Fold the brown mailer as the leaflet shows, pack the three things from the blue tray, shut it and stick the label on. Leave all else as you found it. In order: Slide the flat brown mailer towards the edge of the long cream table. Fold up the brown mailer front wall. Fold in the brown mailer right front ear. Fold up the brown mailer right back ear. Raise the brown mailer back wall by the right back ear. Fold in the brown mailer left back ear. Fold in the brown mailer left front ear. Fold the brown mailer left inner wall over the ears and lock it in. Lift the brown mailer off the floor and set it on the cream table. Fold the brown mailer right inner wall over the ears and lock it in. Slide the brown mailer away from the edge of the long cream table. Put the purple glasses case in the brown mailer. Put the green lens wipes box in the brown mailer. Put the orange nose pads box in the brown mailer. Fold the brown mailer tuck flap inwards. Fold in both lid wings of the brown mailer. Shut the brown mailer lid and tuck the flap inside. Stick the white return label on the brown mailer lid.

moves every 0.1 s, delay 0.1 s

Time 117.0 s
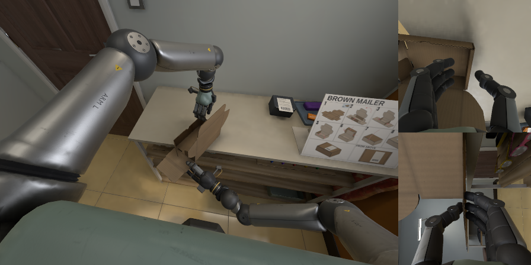C552 R489657325424497565501600506000t500492644i523507645m500507645r477506645e602614265 L510630383501600492562505579040t500530645i523472646m500472647r477472647e465533330 E510552

L499499498
L503504498501500500500t500496500i500503500m500504500r500504500
L509512498504501499500t500495500i500505500m500506500r500506500
L511519498504501498500t500495500m500506500
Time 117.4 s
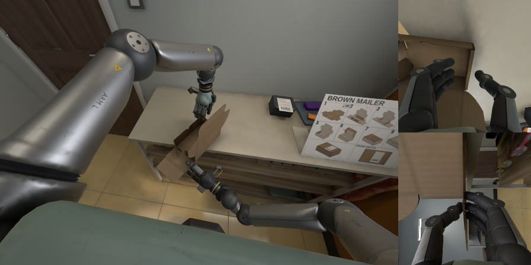C552 R489657325424497565501600506000t500492644i523507645m500507645r477506645e602614265 L511630383501600493562505579038t500529645i523473646m500473647r477473647e465533330 E510552

L508520498503501499500t500496500i500505500r500504500
L505521498t500492498m500505499r500504499
L501521499501500500500t500499500i500501500m500501500r500501500
L499520499t500500501i500501500e504521500
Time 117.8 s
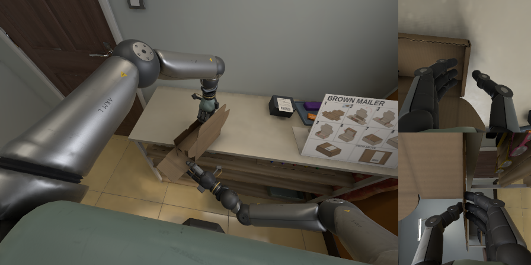C552 R489657325424497565501600506000t500492644i523507645m500507645r477506645e602614265 L515639382502600497563501578026t500523645i523478646m500479647r477479647e467538330 E510552

L499520499t500501501m500499500e504524502
Re498499503 L498516498e503519500
L499508498
hold
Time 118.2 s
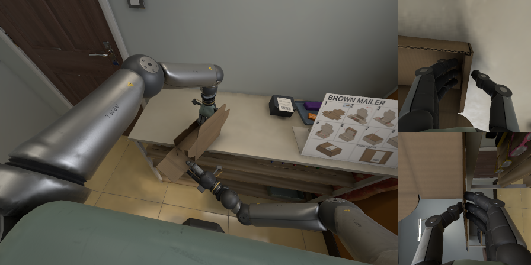C552 R489657325424497565501600505000t500492644i523507645m500507645r477506645e602614266 L515648382503600497563500578025t500523645i523479646m500479647r477479647e467546330 E510552

hold
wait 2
Lt500498500i500501500m500502500r500502500
Lt500494500i500504500m500505500r500505500
Li500504500m500505500r500505500
